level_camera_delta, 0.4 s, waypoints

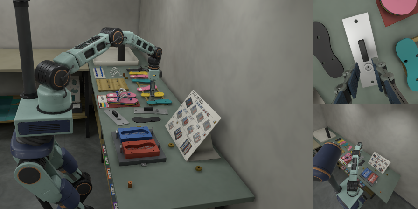R 26 720 1696, 1 100 -1, -11 1 99, 29. Base. Camera 1559, 3 41 91, 100 -8 0

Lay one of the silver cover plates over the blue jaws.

R497572497500501500500 B500500500
